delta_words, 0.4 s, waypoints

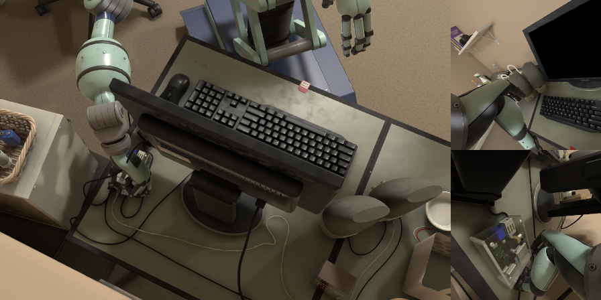R -259 1226 351, -41 76 -50, 90 26 -35, 8, tips 16 30 106, 18 62 108, 7 45 64, -10 42 56. L 209 910 604, 0 100 0, -33 0 94, 96, tips 15 12 123, 21 -106 124, 4 -106 125, -13 -107 122. Camera 1240, -2 94 35, 100 2 0

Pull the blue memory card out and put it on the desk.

R left 3 near 7 tipnear 8 tipleft 2 close 8t501503498i501493496m500500500r500500500 L near 1
